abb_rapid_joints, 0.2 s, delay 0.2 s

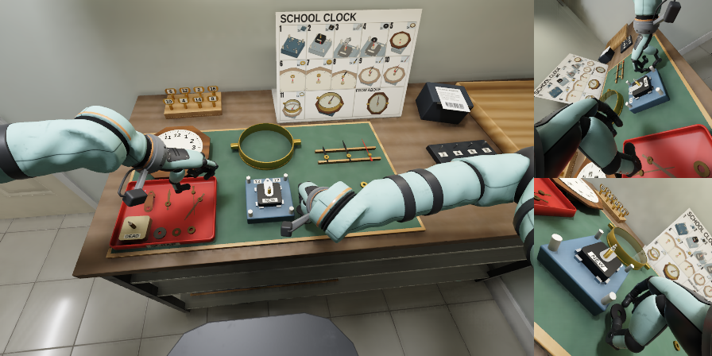R joints 69 55 -82 135 61 -106 133, 401 -120 30, 1 0 -100, 100 1 1, 12, tips 14 22 91, 14 55 92, 6 38 54. L joints 77 70 -73 124 88 -52 31, 437 110 109, 1 -1 -100, -51 86 -1, 18, tips 14 -18 90, 14 -61 91, 5 -37 62. Torso joints 227. Base. Head -5 46. Camera 147 -7 521, 58 -6 -81, -8 -100 1
T_ROB_R: MoveAbsJ [68.6,54.6,-81.5,135.3,60.9,-106.2,133.3], vmax, fine, tool0;
T_ROB_R: g_MoveTo 12.1;
T_ROB_R: Set_thumb [14.5,21.7,91.0];
T_ROB_R: Set_index [14.4,55.2,91.8];
T_ROB_R: Set_middle [5.5,37.5,53.5];
T_ROB_L: MoveAbsJ [76.9,69.7,-72.6,124.3,88.3,-52.2,30.8], vmax, fine, tool0;
T_ROB_L: g_MoveTo 18.2;
T_ROB_L: Set_thumb [13.6,-18.0,90.4];
T_ROB_L: Set_index [14.0,-60.7,91.4];
T_ROB_L: Set_middle [5.1,-36.7,62.3];
Set_torso [226.8];
Set_base [0.0,0.0,0.0];
Set_head [-4.9,45.9];

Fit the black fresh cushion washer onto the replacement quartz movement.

T_ROB_R: MoveAbsJ [69.0,54.9,-81.2,135.7,61.7,-106.4,133.4], vmax, fine, tool0;
T_ROB_R: g_MoveTo 0.0;
T_ROB_R: Set_thumb [14.6,28.5,88.6];
T_ROB_R: Set_index [15.5,48.6,88.9];
T_ROB_R: Set_middle [5.5,38.0,53.2];
T_ROB_L: g_MoveTo 18.4;
T_ROB_L: Set_thumb [13.2,-17.5,90.7];
T_ROB_L: Set_index [13.2,-61.0,91.6];
T_ROB_L: Set_middle [4.9,-36.7,61.6];
Set_base [0.0,0.1,0.0];
